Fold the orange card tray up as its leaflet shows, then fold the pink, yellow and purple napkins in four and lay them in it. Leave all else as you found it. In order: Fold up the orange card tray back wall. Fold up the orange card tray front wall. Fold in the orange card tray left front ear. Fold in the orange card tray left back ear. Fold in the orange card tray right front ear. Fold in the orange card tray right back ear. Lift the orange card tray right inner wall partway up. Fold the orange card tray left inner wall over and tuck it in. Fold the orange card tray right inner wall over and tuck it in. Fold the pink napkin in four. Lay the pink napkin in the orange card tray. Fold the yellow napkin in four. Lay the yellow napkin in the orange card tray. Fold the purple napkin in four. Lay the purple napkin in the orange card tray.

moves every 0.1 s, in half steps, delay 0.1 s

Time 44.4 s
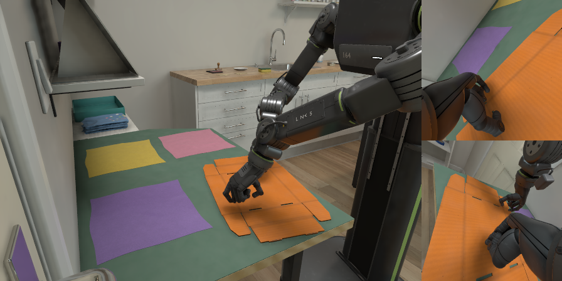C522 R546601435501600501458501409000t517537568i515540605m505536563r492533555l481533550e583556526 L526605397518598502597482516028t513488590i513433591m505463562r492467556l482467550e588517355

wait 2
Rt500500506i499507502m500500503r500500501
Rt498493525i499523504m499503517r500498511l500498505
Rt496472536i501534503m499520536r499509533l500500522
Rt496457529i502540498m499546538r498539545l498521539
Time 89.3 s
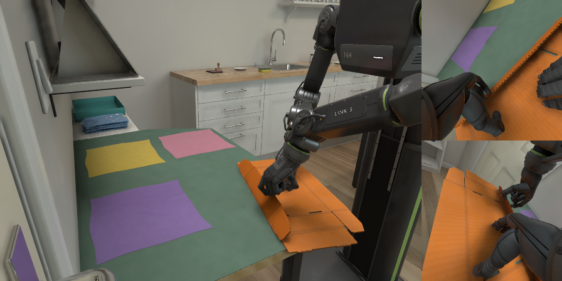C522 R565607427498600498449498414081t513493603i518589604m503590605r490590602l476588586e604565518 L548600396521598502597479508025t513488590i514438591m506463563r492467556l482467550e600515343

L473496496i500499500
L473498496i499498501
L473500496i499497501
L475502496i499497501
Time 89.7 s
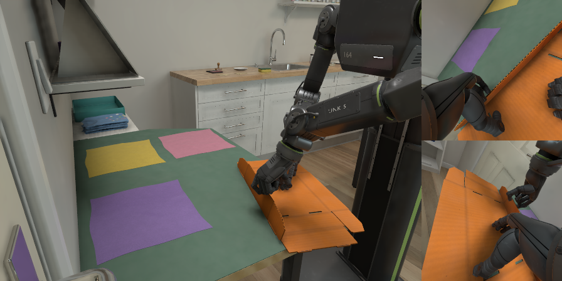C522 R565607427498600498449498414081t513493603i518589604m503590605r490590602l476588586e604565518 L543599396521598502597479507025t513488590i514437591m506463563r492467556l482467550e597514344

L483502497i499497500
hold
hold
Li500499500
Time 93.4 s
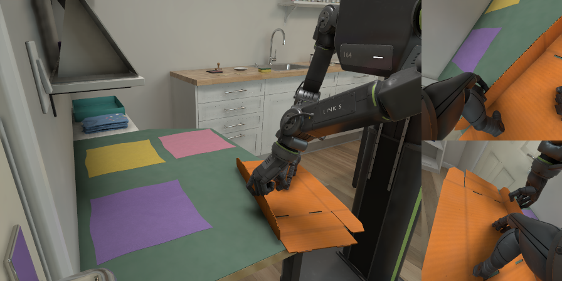C522 R565607427499600498449498414081t513493603i518589604m503590605r490590602l476588586e604565518 L541599395521598501597479508028t513488590i513433591m506463563r492467556l482467550e596514345

L517500503500500498500i500501500
Rm499493502 L517500503500500498500
L517502503499500496500i500501501
L515502504
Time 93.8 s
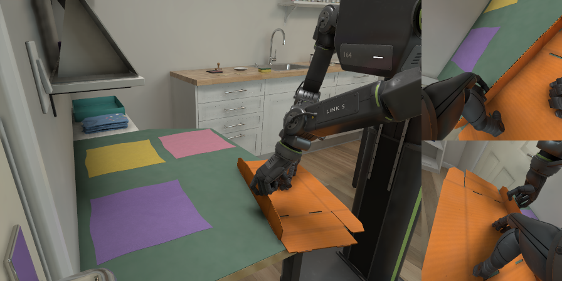C522 R565607427499600498449498414081t513493603i518589604m503590605r490590602l476588586e604565518 L544599396522597501597478508028t513488590i513433591m506463563r492467556l482467550e597514344

L515504504
L515504504502500498500i500503500
L515506504501500496500
L514506502
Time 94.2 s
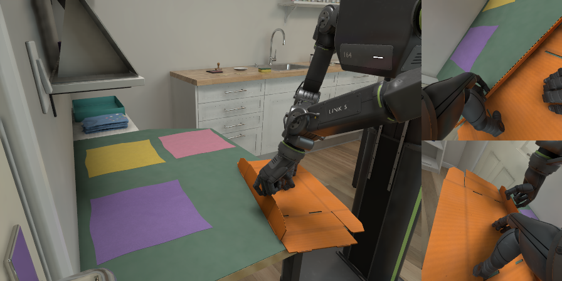C522 R565607427499600499449498414081t513493603i518589604m503590605r490590602l476588586e604565518 L546599396524597501597476508028t513488590i513432592m506463563r492467556l482467550e598514344

Rm499493503 L514506502499500496500
L515506504
L515508504499500496500
L514508502i501504499
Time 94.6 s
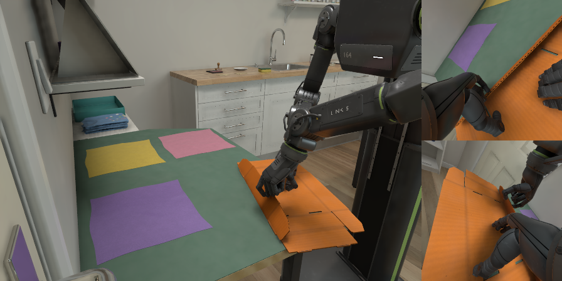C522 R565607427499600498449498414081t513493603i518589604m503590605r490590602l476588586e604565518 L549600396525597502596475508028t513488590i513432592m506463563r492467556l482467550e598514344

L514510502501500496500
L512510502i501505499
L513512504
L515514504499500496500
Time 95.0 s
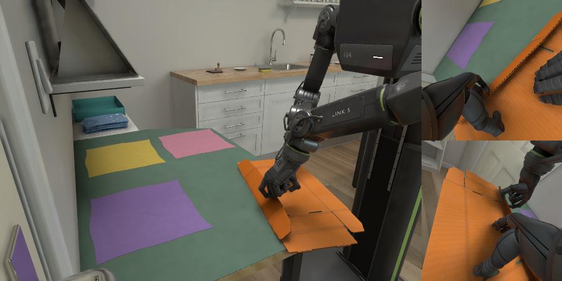C522 R565607427498600498449498414081t513493603i518589604m503590605r490590602l476588586e604565518 L550601397527596502596473508028t513488590i513431591m506463563r492467556l482467550e599515343

L517516503i501506500e496502503
L500498500500500500500e500500500
L498496500500500498500i501508501
hold
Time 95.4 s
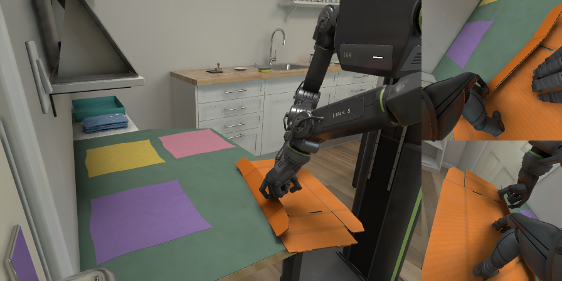C522 R565607427498600498449498414081t513493603i518589604m504590605r490590602l476588586e604565518 L551602397527596502596473508029t513488590i513430590m506463563r492467556l482467550e599515343

Li501507500
Li501507500
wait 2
Rm498494502
hold
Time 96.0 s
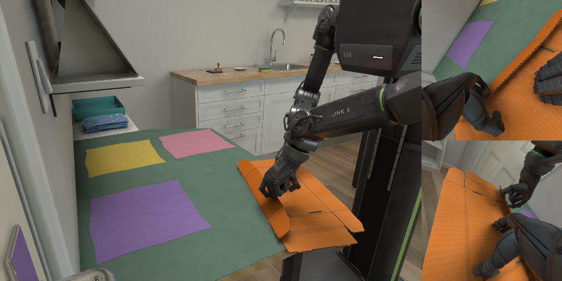C522 R565607427499600498449498414081t513493603i518589604m503590605r490590602l476588586e604565518 L550601397527596502596472508028t513488590i513433591m506463563r492467556l482467550e599515344

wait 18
Rt501501500
hold
Li501506499
hold
hold
hold
hold
Rm499494503 Li501505500
hold
Li500504500
hold
hold
L494496499500502502500
Rt499500500 L479492495501502504500
L458490491501502508500
Rm498494502 L441488490500502510500
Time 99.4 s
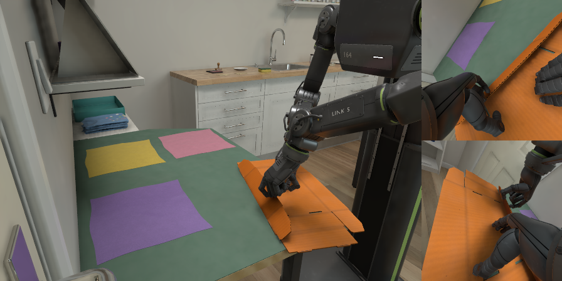C522 R565607427498600498449498414081t514493603i518589604m503590606r490590602l476588586e604565518 L549600396527596502596473508027t513488590i513435591m506463563r492467556l482467550e599515344

L446474491500502512500i500500501
L463460494498502514500i500499500
Rm499494502 L503458504499504520500i500497500
L539468514498506527500e540498471
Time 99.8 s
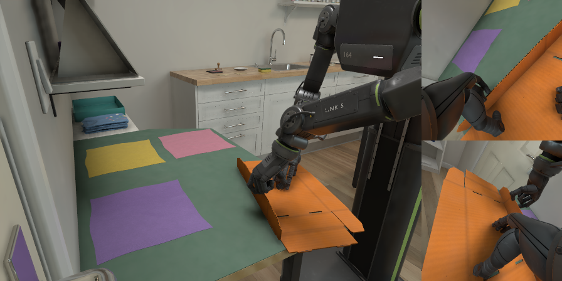C522 R565607427498600498449498414081t513493603i518589604m503590605r490590602l476588586e604565518 L540597395520598502598480506026t513488590i513437592m506463563r492467556l482467550e597513344

L566480519499508531500i500497500e554510469
L577488523499508531500
L581490525499510531500
L581492525499510531500
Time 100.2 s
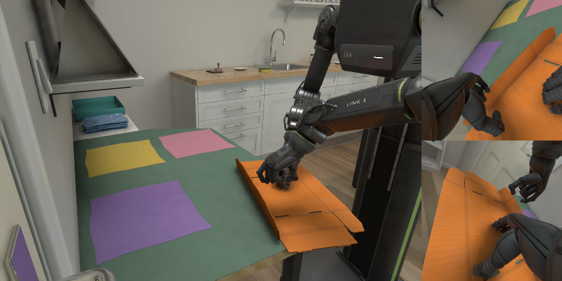C522 R565607427498600498449498414081t513493603i518589604m503590605r490590602l476588586e604565518 L548592397504600500600496502027t513488590i514434591m506463563r492467556l482467550e605514339

Rm499494501 L581492525499510533500
L581494525501510532500
L581504523501508530500e559530492
Rm499494502 L579516521502506526500e553532499
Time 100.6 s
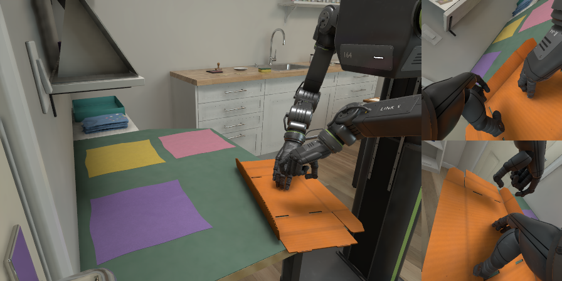C522 R565607427499600499449498414081t513493603i518589604m503590605r490590602l476588586e604565517 L562590401485599500599515496028t513488590i514433591m506463563r492467556l482467550e617520336

L577526522502506524500e547534504
Rt501500500m499494503 L576530520502504524500e546538508
L576532520502504524500e550540510
L574532520502504524500e559542512
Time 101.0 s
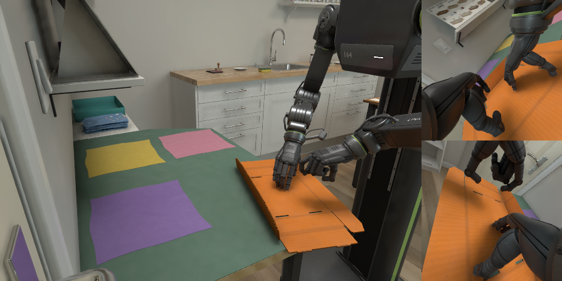C522 R565607427499600499449498414081t513493603i518589604m503590604r490590602l476588586e604565517 L574594404470595502595530493028t513488590i514433591m506463563r492467556l482467550e625525336

L572534518502506524500e562542516
L568538517502504522500e562542520
L549552512500504514500
Rm500493503 L528562507
